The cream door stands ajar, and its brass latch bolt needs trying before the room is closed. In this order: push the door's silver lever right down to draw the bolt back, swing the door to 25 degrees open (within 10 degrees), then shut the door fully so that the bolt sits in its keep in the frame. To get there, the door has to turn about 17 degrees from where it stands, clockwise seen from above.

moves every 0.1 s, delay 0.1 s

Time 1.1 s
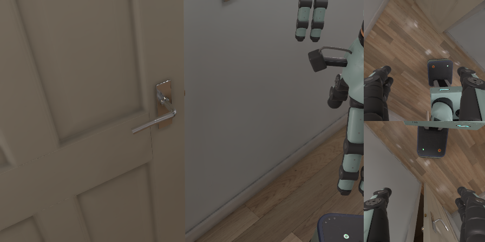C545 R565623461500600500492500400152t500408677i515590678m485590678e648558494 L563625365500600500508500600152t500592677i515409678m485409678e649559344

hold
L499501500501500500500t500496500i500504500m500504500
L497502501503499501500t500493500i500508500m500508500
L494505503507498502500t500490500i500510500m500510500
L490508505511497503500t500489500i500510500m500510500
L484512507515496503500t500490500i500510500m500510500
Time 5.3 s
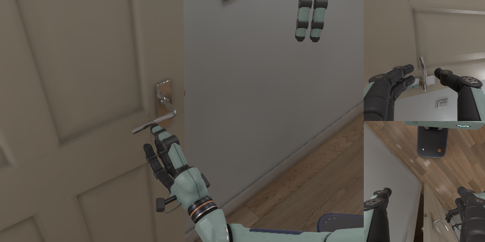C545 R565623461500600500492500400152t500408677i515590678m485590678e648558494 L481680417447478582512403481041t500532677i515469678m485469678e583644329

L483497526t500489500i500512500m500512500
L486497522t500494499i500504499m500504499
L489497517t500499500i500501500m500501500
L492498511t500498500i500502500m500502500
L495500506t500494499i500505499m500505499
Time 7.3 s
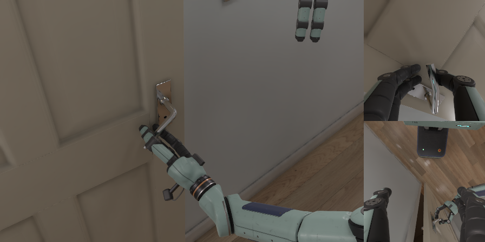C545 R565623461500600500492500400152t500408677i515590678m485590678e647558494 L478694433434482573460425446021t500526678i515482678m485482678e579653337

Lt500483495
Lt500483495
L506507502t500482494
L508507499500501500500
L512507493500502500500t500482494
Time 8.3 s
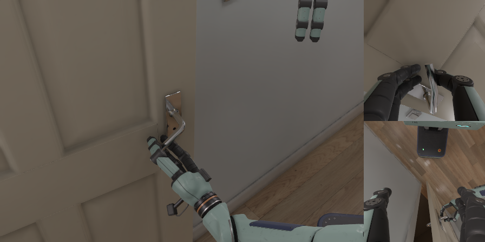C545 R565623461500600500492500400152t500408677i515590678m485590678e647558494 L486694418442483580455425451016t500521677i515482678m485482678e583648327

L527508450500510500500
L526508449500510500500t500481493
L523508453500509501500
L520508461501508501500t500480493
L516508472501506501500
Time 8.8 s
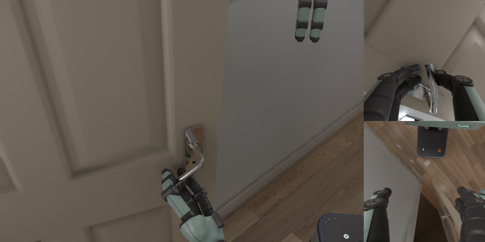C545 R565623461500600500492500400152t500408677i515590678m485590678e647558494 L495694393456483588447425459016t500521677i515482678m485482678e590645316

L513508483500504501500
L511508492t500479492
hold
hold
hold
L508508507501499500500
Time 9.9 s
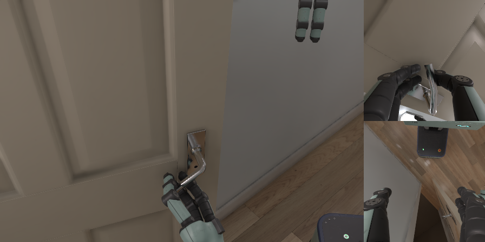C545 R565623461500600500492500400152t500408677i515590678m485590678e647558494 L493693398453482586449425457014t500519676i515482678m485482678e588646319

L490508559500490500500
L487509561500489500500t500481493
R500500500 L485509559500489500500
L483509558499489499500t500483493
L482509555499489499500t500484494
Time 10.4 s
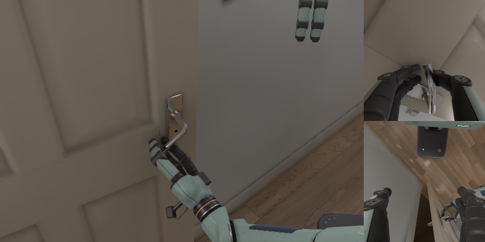C545 R565623461500600500492500400152t500408677i515590678m485590678e647558494 L481693426439482577457425449011t500516675i515482678m485482678e581650333

L482509552500489500500e489523534
L482509546500490500500t500486494e490525534
L484509541500491500500t500486495
L486508535500493500500t500487495
L488508531500494500500
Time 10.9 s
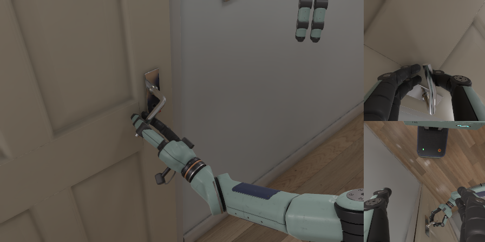C545 R565623461500600500492500400152t500408677i515590678m485590678e647559494 L469693446428482567465425443011t500516676i515482678m485482678e575658350

L491508525500495499500t500488495
R500500501 L494508521500496499500t500489495
L497508515500497500500t500489496
L500508511499498501500t500490496
L500505506498498503500t500491497
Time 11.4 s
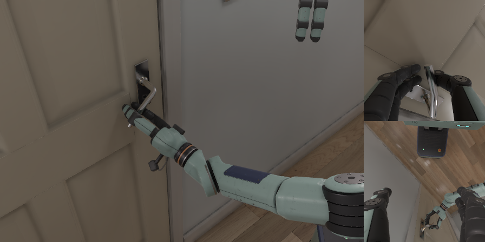C545 R565623461500600500492500400152t500408677i515590678m485590678e647559494 L463693453425483563468425442010t500515675i515483678m485483677e574661359

L499501502496499505500t500492498
L496495499492499509500t500493498
L493489496489499513500t500495498i500499501m500498501
L492485496487499516500t500496498
L493483496487500516500t500497499m500498502
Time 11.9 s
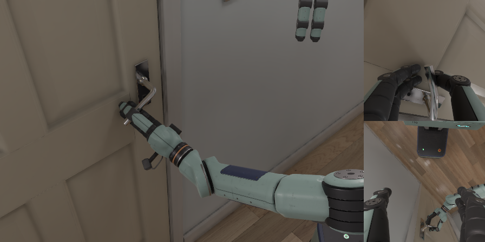C545 R565623461500600500492500400152t500408677i515590678m485590678e647559494 L461689451427481566482413454009t500514675i515483678m485483677e574659360

L493481497487500516500t500498499
L495480497487499517500t500499499i500499501m500497502
L497479497487499517500t500500499
L500479495488500516500
L505482492490500513500t500500499i500499500
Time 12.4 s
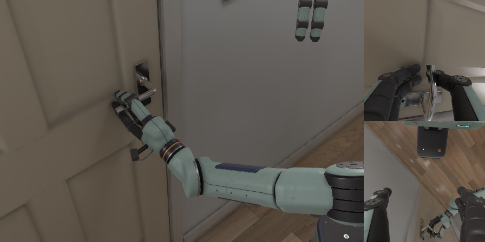C545 R565623461500600500492500400152t500408677i515590678m485590678e647559494 L459679449433478571507403477011t500515675i515481679m485481679e574653359

L509487488493500509500t500503501m500499500
L512493485t500504502i500500499m500501499
L512497483499501502500t500504502
L510500487
L506500491i500504499
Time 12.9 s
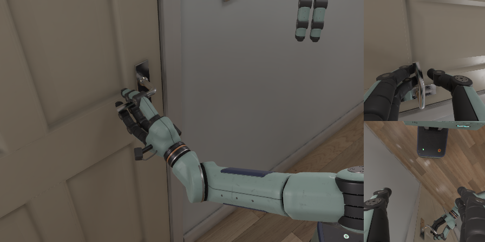C545 R565623461500600500492500400152t500408677i515590678m485590678e647559494 L465675443436478573515403483018t500519676i515475680m485481679e575647351

L504499493i500508498
Li500511497m500503499
Li500513496
Li500515495m500505498
Li500516494m500506498
L501500495t500504500i500513494m500502498
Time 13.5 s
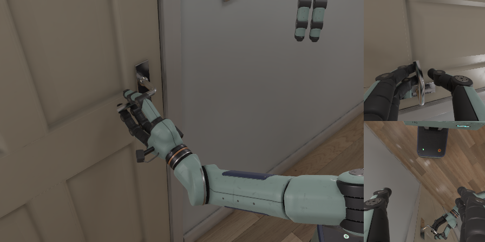C545 R565623461500600500492500400152t500408677i515590678m485590678e647559494 L465676443436477573515403483020t500519676i515474681m485479679e575647350

L500502495t500508500i500510493m500498497
L500504496t500511500i500505493m500493498
L500504497t500512500i500500494m500487498
L501503497t500512500i500495496m500486500
L503503495500500500500t500512500i500489499m500487501
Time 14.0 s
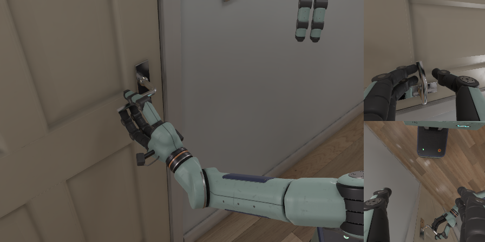C545 R565623461500600500492500400152t500408677i515590678m485590678e647559494 L465678441436477573515403483039t500533676i515475674m485469676e576649350

L508503490t500511500i500483501m500488501
L515504484t500511500i500482503m500488501
L523505475t500512500i500484503m500488501
L529506465t500512500i500486503m500488501
L533505459t500512500i500487501m500488500
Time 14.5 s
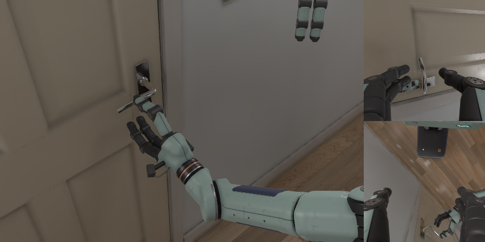C545 R565623461500600500492500400152t500408677i515590678m485590678e648559494 L475680431435478573515403483076t500550677i515452677m485451678e579645338

L536504456t500512500i500488501m500488500
L534503459
L529501464i500495500
L522500474
L515500483
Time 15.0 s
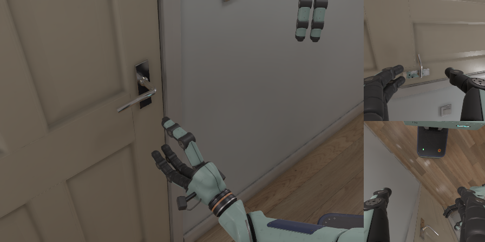C545 R565623461500600500492500400152t500408677i515590678m485590678e647559494 L491681412435478573515403483099t500562677i515440678m485440678e589639319

L508500491
hold
hold
hold
L500500500
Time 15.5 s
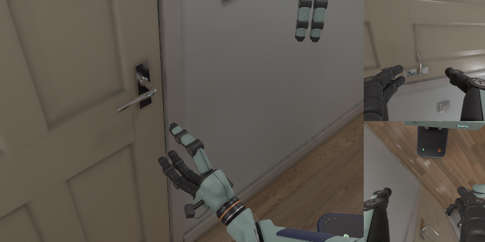C545 R565623461500600500492500400152t500408677i515590678m485590678e647559494 L493681410436477573515403483100t500562677i515439678m485440678e590638318

hold
hold
hold
hold
hold
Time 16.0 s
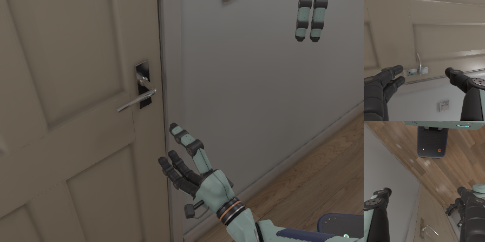C545 R565623461500600500492500400152t500408677i515590678m485590678e647559494 L493681410436477573515403483100t500562677i515439678m485440678e590638318

hold
L500500500
done
